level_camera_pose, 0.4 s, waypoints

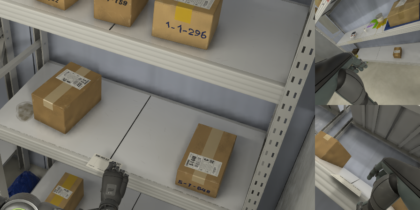R -48 1427 1152, 10 61 79, 7 -79 61, 45, tips 18 12 148, 18 98 149, 7 52 89, -12 48 79, -26 46 71. L -1212 1210 1007, 0 100 0, 39 0 -92, 114, tips 18 13 147, 25 -124 148, 5 -124 149, -15 -125 145, -33 -123 122. Camera 2394, 6 67 74, 100 -8 0
R488857538510561579507421561045t500500500i500500500m500500500r500500500l500500500 L197802502500600500539500408114t500500500i500500500m500500500r500500500l500500500

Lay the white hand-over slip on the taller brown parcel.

R488862536511535593504406535022t500516500i500483500m500500501
